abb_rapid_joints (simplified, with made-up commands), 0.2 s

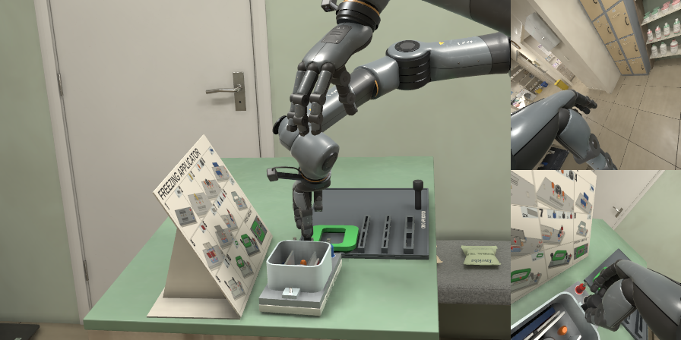R joints 86 26 -90 54 -110 99 -49, 625 -103 117, 1 -1 -100, 7 -100 1, 29, tips 15 24 123, 26 69 124, 6 70 125, -13 42 58. L joints 101 82 -72 83 -106 97 -117, 602 337 462, 0 0 -100, -71 -70 0, 96, tips 17 13 122, 29 -106 123, 6 -107 125, -18 -107 121. Torso joints 760. Camera 682 1517 748, 2 -96 -29, -100 0 -7
T_ROB_R: MoveAbsJ [85.5,25.8,-89.9,53.6,-109.5,99.1,-48.9], v10, fine, tool0;
T_ROB_R: g_MoveTo 29.1;
T_ROB_R: Set_thumb [15.2,24.0,123.2];
T_ROB_R: Set_index [25.5,68.9,124.2];
T_ROB_R: Set_middle [5.6,70.4,124.6];
T_ROB_R: Set_ring [-13.4,41.9,58.1];
T_ROB_L: MoveAbsJ [100.8,81.9,-71.6,83.2,-106.1,96.8,-117.1], v10, fine, tool0;
T_ROB_L: g_MoveTo 96.0;
T_ROB_L: Set_thumb [16.9,12.6,122.0];
T_ROB_L: Set_index [29.1,-106.0,123.5];
T_ROB_L: Set_middle [5.6,-106.9,124.6];
T_ROB_L: Set_ring [-18.0,-107.0,121.0];
Set_torso [759.8];

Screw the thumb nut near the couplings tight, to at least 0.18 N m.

T_ROB_R: MoveAbsJ [86.9,35.5,-92.4,71.7,-115.6,87.5,-63.0], v400, fine, tool0;
T_ROB_R: g_MoveTo 30.0;
T_ROB_R: Set_thumb [16.2,22.4,123.2];
T_ROB_R: Set_index [25.5,68.9,125.2];
T_ROB_R: Set_middle [5.6,69.4,124.7];
T_ROB_R: Set_ring [-13.4,40.9,63.1];
T_ROB_L: MoveAbsJ [100.8,81.7,-71.6,82.9,-106.2,96.9,-117.2], v10, fine, tool0;
